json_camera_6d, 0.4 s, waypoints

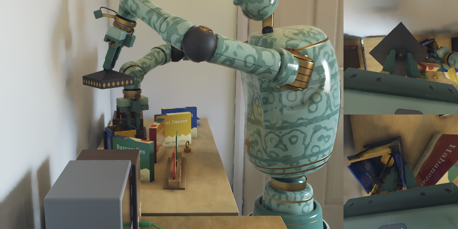R -144 55 1737, 1 98 22, 91 -10 41, 20. L -194 -156 1442, -37 87 31, 28 -21 94, 25. Base. Camera 1310, 0 -98 -22
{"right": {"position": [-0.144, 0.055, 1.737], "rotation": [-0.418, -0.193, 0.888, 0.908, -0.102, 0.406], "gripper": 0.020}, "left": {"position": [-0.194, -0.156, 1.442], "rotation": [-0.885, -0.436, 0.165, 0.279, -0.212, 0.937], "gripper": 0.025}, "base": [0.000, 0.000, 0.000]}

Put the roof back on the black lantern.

{"right": {"position": [-0.137, 0.008, 1.730], "rotation": [-0.406, -0.192, 0.893, 0.914, -0.057, 0.403], "gripper": 0.020}, "left": {"position": [-0.194, -0.153, 1.458], "rotation": [-0.884, -0.437, 0.165, 0.279, -0.212, 0.937], "gripper": 0.019}, "base": [0.000, 0.000, 0.000]}
